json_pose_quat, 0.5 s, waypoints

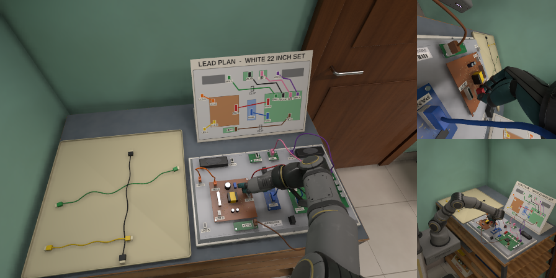R 461 -123 914, 41 17 -90, -13 98 12, 3, tips 14 32 104, 17 48 105, 4 47 104. Base. Camera 159 35 1601, 58 -7 -81, -13 -99 0
{"arm": {"position": [0.461, -0.123, 0.914], "rotation": [0.213, -0.050, 0.973, 0.075], "gripper": 0.003, "thumb": [0.014, 0.032, 0.104], "index": [0.017, 0.048, 0.105], "middle": [0.004, 0.047, 0.104]}, "base": [0.000, 0.000, 0.000]}

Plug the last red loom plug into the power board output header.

{"arm": {"position": [0.453, -0.128, 0.911], "rotation": [0.214, -0.045, 0.972, 0.082], "gripper": 0.000, "thumb": [0.016, 0.058, 0.090], "index": [0.016, 0.029, 0.096], "middle": [0.004, 0.038, 0.100]}}
